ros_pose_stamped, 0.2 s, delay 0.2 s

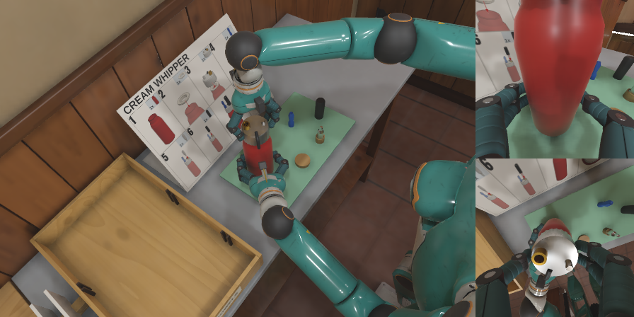R 555 36 201, 0 0 -100, -34 -94 0, 62, tips 0 -41 145, 12 38 147, -12 38 146. L 551 38 66, 72 -61 -33, -65 -76 0, 69, tips 0 43 145, 12 -43 147, -12 -44 146. Base. Camera 187 417 892, 42 -35 -84, -77 -63 -12
right_pose: {position: {x: 0.5548, y: 0.0364, z: 0.2006}, orientation: {x: -0.985, y: 0.173, z: 0.002, w: 0.001}}
right_gripper: {position: 0.0618}
right_thumb: {thumb_x: 0.0000, thumb_y: -0.0406, thumb_z: 0.1454}
right_index: {index_x: 0.0115, index_y: 0.0384, index_z: 0.1466}
right_middle: {middle_x: -0.0115, middle_y: 0.0383, middle_z: 0.1465}
left_pose: {position: {x: 0.5510, y: 0.0381, z: 0.0662}, orientation: {x: 0.766, y: -0.282, z: 0.541, w: 0.202}}
left_gripper: {position: 0.0689}
left_thumb: {thumb_x: 0.0000, thumb_y: 0.0426, thumb_z: 0.1454}
left_index: {index_x: 0.0115, index_y: -0.0429, index_z: 0.1465}
left_middle: {middle_x: -0.0115, middle_y: -0.0439, middle_z: 0.1465}
base: {forward: 0.0000, left: 0.0000, turn_left: 0.000}

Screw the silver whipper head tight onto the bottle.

right_pose: {position: {x: 0.5548, y: 0.0371, z: 0.2099}, orientation: {x: -0.994, y: 0.113, z: 0.002, w: 0.001}}
right_gripper: {position: 0.0745}
right_thumb: {thumb_x: 0.0000, thumb_y: -0.0485, thumb_z: 0.1454}
right_index: {index_x: 0.0115, index_y: 0.0468, index_z: 0.1465}
right_middle: {middle_x: -0.0115, middle_y: 0.0468, middle_z: 0.1464}
left_pose: {position: {x: 0.5510, y: 0.0380, z: 0.0663}, orientation: {x: 0.766, y: -0.282, z: 0.542, w: 0.201}}
left_gripper: {position: 0.0540}
left_thumb: {thumb_x: 0.0000, thumb_y: 0.0111, thumb_z: 0.1376}
left_index: {index_x: 0.0115, index_y: -0.0171, index_z: 0.1417}
left_middle: {middle_x: -0.0115, middle_y: -0.0181, middle_z: 0.1426}
base: {forward: 0.0000, left: -0.0001, turn_left: 0.000}
